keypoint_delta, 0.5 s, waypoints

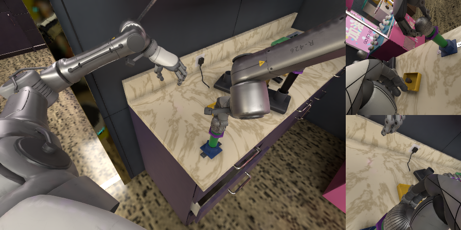R 165 462 390, 0 100 0, 8 0 100, 46, tips 14 20 134, 25 81 135, 7 82 135, -11 75 131. L -10 414 584, 8 95 30, -97 2 22, 60, tips 12 -13 134, 25 -89 135, 6 -89 135, -11 -89 131. Base. Camera 639, 0 73 68, 100 0 0

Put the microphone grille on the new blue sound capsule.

R500502501465500533534500465t501534490i498478495m500487496r499500500 L500500501495501500503501498t500500500i499500500m500500500r500500500 B500500500
